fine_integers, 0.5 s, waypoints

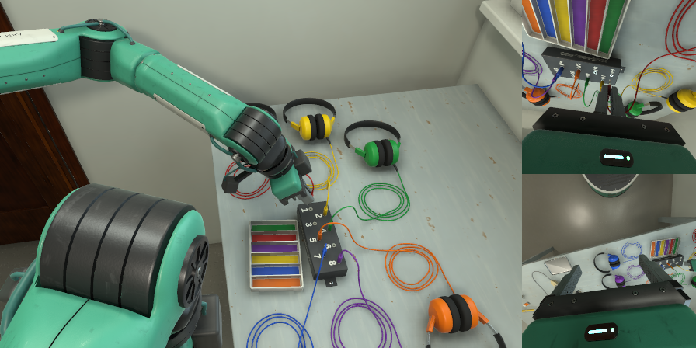R 547 -111 337, 0 0 -100, 0 100 0, 110. L 743 256 87, 49 4 -87, -7 100 0, 6. Camera 612 -236 764, 5 63 -77, 100 -8 0
54690,-11062,33748,-26,-31402,17,11000,74268,25631,8730,-855,26245,292,640

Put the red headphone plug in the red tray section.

54702,-11064,33740,-23,-31410,11,11000,68222,22709,8873,59,32385,78,14
